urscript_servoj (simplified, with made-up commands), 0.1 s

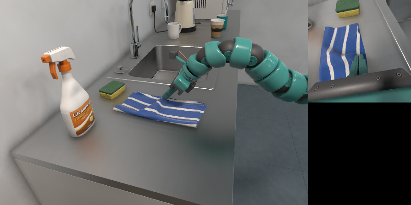R joints 9 17 -25 18 -43 -30 7, 830 -31 932, 64 -2 -77, -4 -100 0, 2. Torso joints 613. Camera 629 625 1350, 30 -78 -55, -94 -33 -5
servoj([0.1611, 0.3036, -0.4300, 0.3227, -0.7536, -0.5279, 0.1179])
rq_move(251)
set_torso([0.613])

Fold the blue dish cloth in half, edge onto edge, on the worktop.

servoj([0.1545, 0.3040, -0.4295, 0.3263, -0.7610, -0.5290, 0.1157])
rq_move(196)
